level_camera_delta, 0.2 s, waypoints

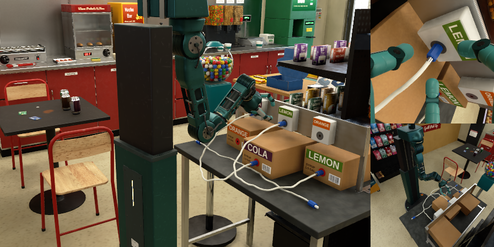R 372 484 1678, 74 56 37, 64 -43 -64, 57, tips 0 -34 153, 36 21 152, -29 17 153. Base. Camera 739, 0 31 95, 100 0 0

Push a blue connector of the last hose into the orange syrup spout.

R446501526499483500496t500500500i494496500m499500500 B500500500
